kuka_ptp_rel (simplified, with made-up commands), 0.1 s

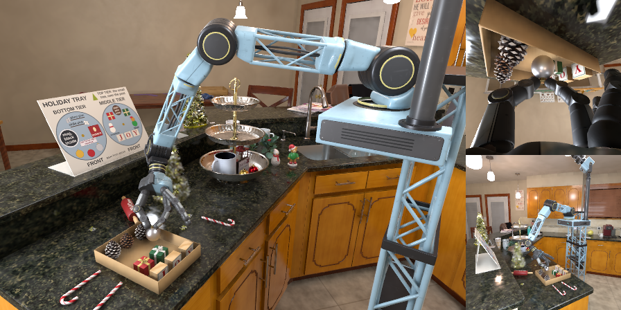R joints -30 77 -14 77 -111 -66 -60, 632 431 92, -43 57 -70, -83 -56 5, 8, tips 0 -18 176, 30 115 164, 0 13 178, -30 116 164. Torso joints 877. Base. Camera -94 1044 681, 52 -78 -35, -83 -56 1

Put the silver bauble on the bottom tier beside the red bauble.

PTP_REL {A1 -0.03, A2 0.01, A3 -0.02, A4 -0.13, A5 -0.03, A6 -0.07, A7 0.16}
GRIP(4.0)
